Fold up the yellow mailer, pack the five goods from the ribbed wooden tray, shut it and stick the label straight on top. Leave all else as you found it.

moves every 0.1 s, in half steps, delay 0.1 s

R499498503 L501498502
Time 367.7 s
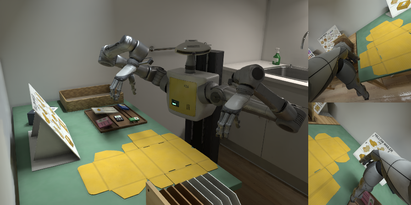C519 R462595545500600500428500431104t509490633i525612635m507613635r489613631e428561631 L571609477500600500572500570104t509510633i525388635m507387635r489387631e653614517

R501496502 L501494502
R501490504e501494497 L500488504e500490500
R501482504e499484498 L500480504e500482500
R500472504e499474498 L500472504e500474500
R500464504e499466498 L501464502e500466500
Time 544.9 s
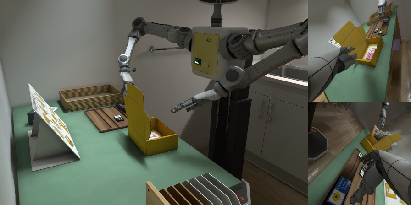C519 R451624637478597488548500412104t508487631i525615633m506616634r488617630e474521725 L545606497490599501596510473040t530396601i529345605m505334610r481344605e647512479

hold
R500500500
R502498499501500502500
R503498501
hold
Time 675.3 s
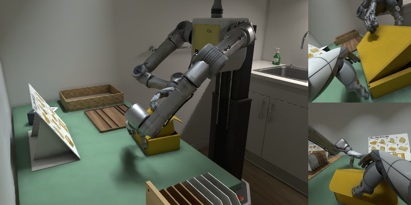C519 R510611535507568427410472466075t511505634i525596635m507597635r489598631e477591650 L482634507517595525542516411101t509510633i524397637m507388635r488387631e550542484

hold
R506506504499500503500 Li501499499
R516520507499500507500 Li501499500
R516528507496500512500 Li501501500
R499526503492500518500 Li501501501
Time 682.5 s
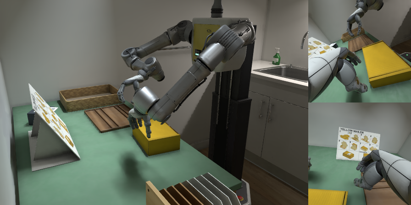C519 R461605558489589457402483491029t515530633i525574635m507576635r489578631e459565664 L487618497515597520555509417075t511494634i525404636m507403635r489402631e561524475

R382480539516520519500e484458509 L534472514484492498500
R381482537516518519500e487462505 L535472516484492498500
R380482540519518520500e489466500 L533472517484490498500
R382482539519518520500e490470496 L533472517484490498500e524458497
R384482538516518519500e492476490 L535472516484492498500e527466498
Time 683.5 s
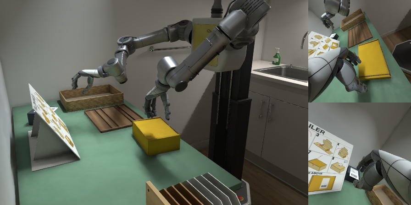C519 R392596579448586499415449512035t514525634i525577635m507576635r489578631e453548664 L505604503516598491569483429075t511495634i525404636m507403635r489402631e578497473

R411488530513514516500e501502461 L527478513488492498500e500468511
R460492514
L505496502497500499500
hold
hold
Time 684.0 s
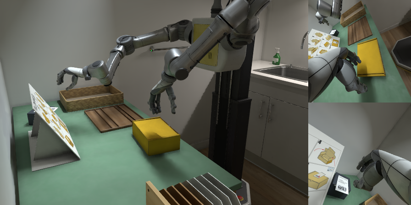C519 R373593586440579512422439514035t514525634i525577635m507577635r489578631e453546658 L510599505517597484572476435075t511495634i525404636m507403635r489402631e579488475

hold
hold
R502502499 L500500504
hold
R503500501 L501500502
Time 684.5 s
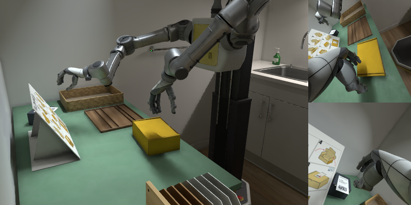C519 R373594585440579511422439514035t514525634i525577635m507577635r489578631e453547657 L510600505518597483572476435075t511495634i525404636m507403635r489402631e579488475

hold
hold
hold
R503508503e501512493 L501508502e496516500
R501524504e501528493 L501524502e496534500
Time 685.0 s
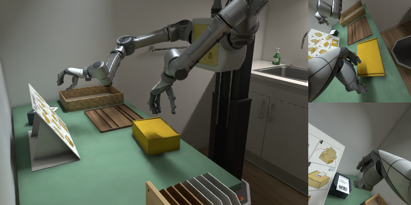C519 R373594585440579511422439514035t514525634i525577635m507577635r489578631e453547657 L510600505518597483572476435075t511495634i525404636m507403635r489402631e579489475

R501540502e501542491 L501538502e496546500
R500544500e501548491 L501544502e496550500
R503540501e501548493 L503542501e496548500
R503530503e500538496 L503530503e497540499
R501514504 L501512504e497524499
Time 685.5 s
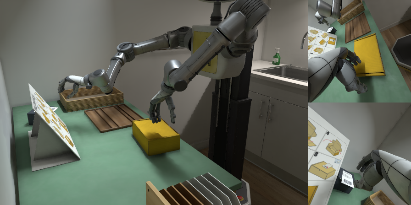C519 R373605585440579511422439514035t514525634i525577635m507577635r489578631e453557657 L510611505518597483572476435075t511495634i525404636m507403635r489402631e579499475

Le494510500
hold
hold
hold
R492528512501494508500t500501500m500499500r500499500
R479558523503486518500t500503500i500497500m500497500r500497500
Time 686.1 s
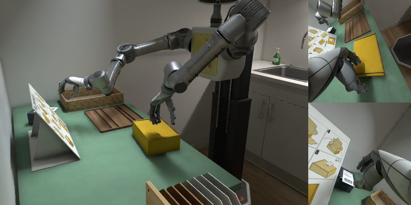C519 R373606585440579511422439514035t514525634i525577635m507577635r489578631e453559657 L509612505518597483572476435075t511495634i525404636m507403635r489402631e579501475

R473572530502484521500t501510499i500496500m500498500r500497500
R473572530500484522500t500500501i500501500r500499500e515546505
R473566528501484519500t500499500i500500501m500499500r500499500e513540495
R468556522502486514500
R460540514499492509500i500498500
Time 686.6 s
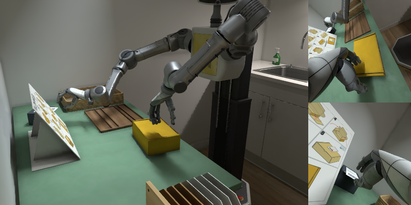C519 R365624591426567504433426503030t515528634i525575635m507574635r489575631e456570660 L509612506518597483572476435075t511495634i525404636m507403635r489402631e579501475

R454524508 L503500501
R461512505
R473502502
R488496503
hold
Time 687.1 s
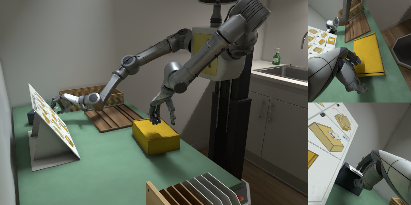C519 R354631593424565501435424501029t515528634i525573635m507573635r489574631e460577652 L509612505518597483572476435075t511495634i525404636m507403635r489402631e579501475

hold
hold
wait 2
R503496501
R501494504
hold
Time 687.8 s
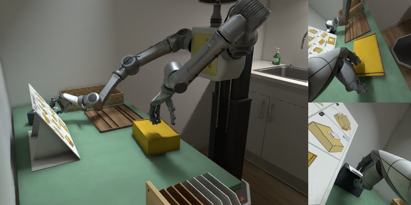C519 R353630593424564501436424501029t515528634i525573635m507573635r489574631e460577652 L510612505518597483572476435075t511495634i525404636m507403635r489402631e579501475

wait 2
Rt500502500i500497500m500497500r500497500
Rt501504500i500495500m500496500r500495500
Rm500496500
Rt500503500i500495500m500496500r500495500
Rt500503500i500495500m500496500r500495500
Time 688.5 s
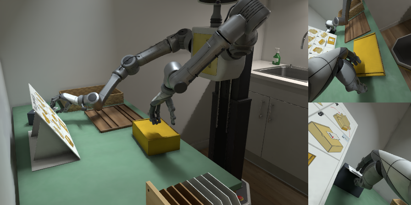C519 R353630593424564501436423501022t515531634i525569635m507570635r489570631e459577652 L510612505518597483572476435075t511495634i525404636m507403635r489402631e579501475

Ri500495500m500495500r500495500
Rt500503500i500495500m500495500r500495500
Rt500503500i500495500m500495500r500495500
Rt500503500i500495500m500495500r500495500
Rt500503500i500495500m500495500r500495500
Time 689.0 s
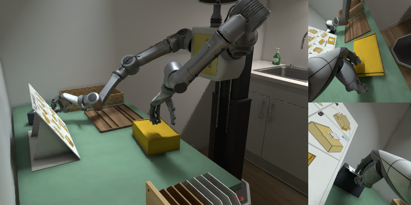C519 R353630593424564501436424501010t516535634i525561636m507562635r489562631e459577652 L510612505518597483572476435075t511495634i525404636m507403635r489402631e579501475

Rt500503501i500495500m500495500r500495500
Rt501504501i500499500m499500500
Rt501507498i499495498m500498499r500497500
Rt502523490i497487494m499493496r500496500
R503498501t504535481i495479489m499488494
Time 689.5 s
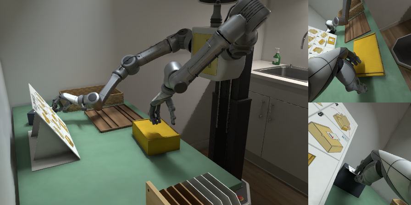C519 R353630593423564501436423501003t517539635i525557636m506559635r489555631e459577652 L510612505518597483572476435075t511495634i525404636m507403635r489402631e579501475

Rt505538479i495477488m499486493r500493497
Rt504537480m500486493r500492496
Rt504536480r501491496
Rt504536480
R504508500499498498500t504536480
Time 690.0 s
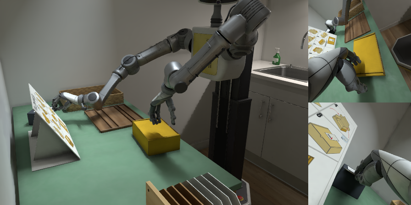C519 R353629593423563502437423501000t517542633i525555635m508557635r488554632e459577652 L510612505518597483572476435075t511495634i525404636m507403635r489402631e579501475

Rt504536480
Rt504536480
Rt504536480
Rt504536480
Rt504536480
Rt504536480r500492496
Rt504536480m497486493
Rt504536480
R503498501t504536480i495479489
R502484499t504536480
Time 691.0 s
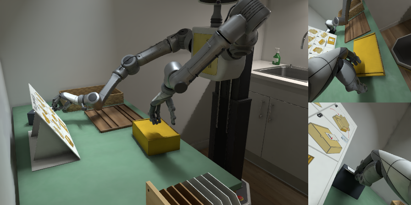C519 R353629593422563501437422501000t517542633i525555635m509557635r489553632e459577652 L510612506518597483572476435075t511495634i525404636m507403635r489402631e579501475

R500466500t504536480
R498452501t503535481m497488493r500491495
R496436500t503534481r500493496e485460510
R494424500t503533482i495479489r500497498e482452509
R501416504t503532483r500502501e483450522
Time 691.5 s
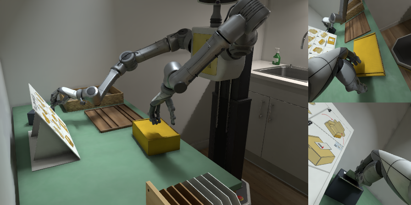C519 R352619593423564501436423501000t518545632i525554635m508556635r489546627e456570657 L510612506518597483572476435075t511495634i525404636m507403635r489402631e579501475

R516412508t503532483m497487493e483446537
R545428516501496502500t502532483e489454558
R578458529500492504500t502531483i495478488e497468577
R599482536498490505500t502531483i495477488m504489494e504482578
R605494535500490504500t502531483e508486572
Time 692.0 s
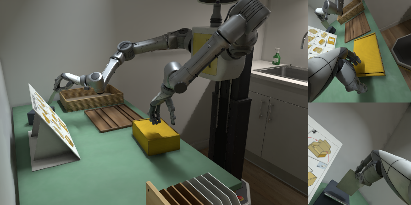C519 R361600596422563498437422499000t518545632i525555635m502555634r489546628e452556672 L509612505518597483572476435075t511495634i525404636m507403635r489402631e579501475

R607498524500490504500t501531483m502488493e509496555
R606500507500490504500t501531483e509504537
R605502488500492504500t501531483e506512515
R603506467501492502500t501530484e501522487
R599504451501492502500t501530484m501487492e499528470
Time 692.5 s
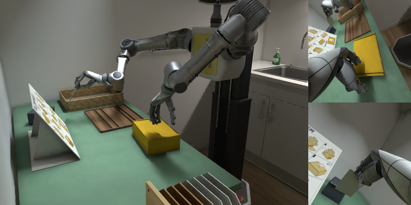C519 R390599600420559490441420494000t518545632i525555635m504556635r489548628e454554686 L510612506518597483572476435075t511495634i525404636m507403635r489402631e579501475

R596506444499494503500t500530484e497532456
R593508443499494503500t500530484e498534447
R593508443500494504500t500530484e499536440
R593506443500494504500t500530484e502538436
R593504441499494503500t500530484e505538433
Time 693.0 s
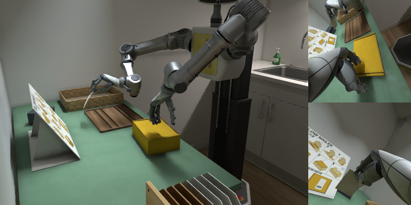C519 R416600585419557485443418491000t518545632i525555635m505556635r489548628e454562676 L509612505518597483572476435075t511495634i525404636m507403635r489402631e579501475

R593506441501494502500t499530484
R595506442501494502500t499530484e521566440
R593506443499494503500t499530484e535588449
R592506444499494503500t499530484e546596453
R592506444500492504500t499530484e558598451
